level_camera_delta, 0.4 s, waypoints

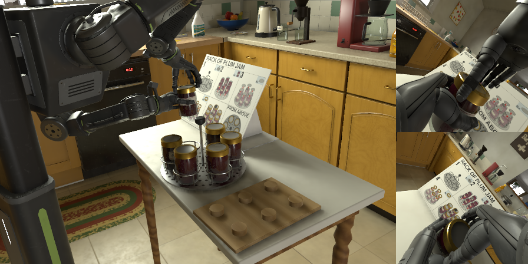R -65 314 1143, 5 100 -4, 69 0 73, 80, tips 13 -8 104, 18 85 105, 3 85 105, -10 82 102, -23 81 89. L -49 357 1142, 98 17 8, 9 -1 -100, 54, tips 14 -3 104, 18 -69 105, 3 -70 105, -11 -73 102, -24 -76 91. Base. Camera 532, -3 39 92, 100 7 0

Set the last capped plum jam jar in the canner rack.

R499499497498393502501t500499500i500501500m500502500r500504500l499505498 L500499495501538500485t501456491i500526495m500514497r500508499l501501500 B500500500
